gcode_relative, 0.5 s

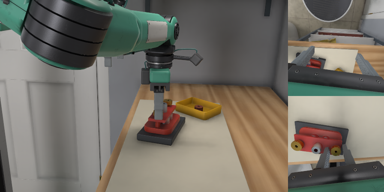R 484 -15 84, 0 0 -100, 22 -98 0, 34. L 313 150 181, 0 0 -100, 0 100 0, 110. Camera 621 -777 382, -21 93 -31, 97 23 1

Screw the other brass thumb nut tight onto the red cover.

T1 G91 G1 X-0.1 Y-0.7 Z0.5 A-0.1 B0.1 C57.8 S33.5
